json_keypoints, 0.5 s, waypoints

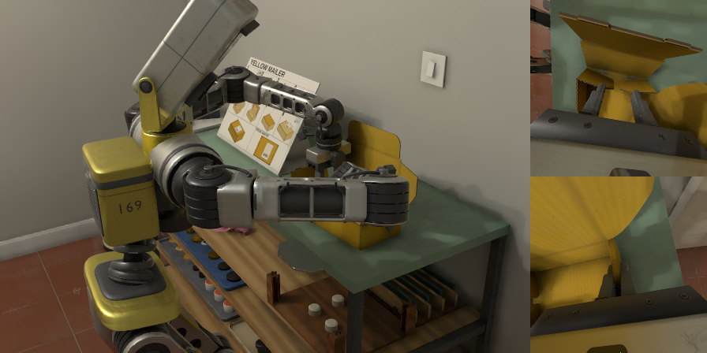R 530 -87 40, 63 13 -76, 19 -98 0, 8. L 475 93 71, 3 0 -100, 98 17 3, 46. Base. Camera -252 -1132 751, 37 83 -41, 91 -42 -3
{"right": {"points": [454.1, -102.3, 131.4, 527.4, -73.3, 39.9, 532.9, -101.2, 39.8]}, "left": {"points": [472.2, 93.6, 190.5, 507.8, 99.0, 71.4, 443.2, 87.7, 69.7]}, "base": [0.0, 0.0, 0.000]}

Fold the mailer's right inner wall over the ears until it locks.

{"right": {"points": [455.3, -101.0, 105.9, 528.7, -72.3, 14.4, 534.0, -99.5, 14.3]}, "left": {"points": [473.1, 94.4, 175.0, 506.9, 100.2, 55.3, 441.9, 88.9, 54.6]}}
